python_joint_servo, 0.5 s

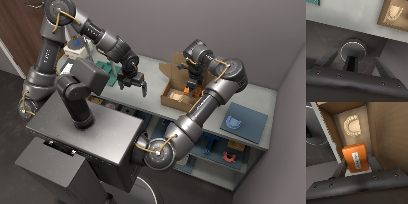R joints 109 25 -116 90 -72 17 63, 573 -230 121, 0 0 -100, 100 1 0, 57. L joints 141 -3 -123 119 -36 30 -149, 387 15 221, 0 0 -100, 0 -100 0, 110. Torso joints 658. Base. Camera -245 -402 1123, 54 27 -80, 40 -92 -4
right.servo_j([1.896, 0.440, -2.029, 1.576, -1.250, 0.292, 1.103])
right.gripper.move(0.057)
left.servo_j([2.454, -0.051, -2.142, 2.072, -0.630, 0.519, -2.598])
left.gripper.move(0.110)
torso.move(0.658)
base.move(0.000, 0.000, 0.000)

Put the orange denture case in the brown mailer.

right.servo_j([1.830, 0.438, -2.038, 1.562, -1.214, 0.238, 1.098])
right.gripper.move(0.044)
left.servo_j([2.454, -0.051, -2.142, 2.071, -0.630, 0.520, -2.599])
